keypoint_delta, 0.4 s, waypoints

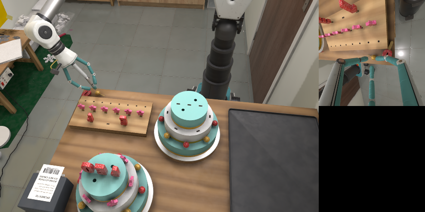R -328 761 704, 40 91 -8, -62 33 71, 28, tips 0 -20 200, 18 10 200, -18 10 200. Base. Camera 1638, -3 79 61, 100 4 0

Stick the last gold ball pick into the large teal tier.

R487522505523486513512496475i499500500m500500500 B500500500
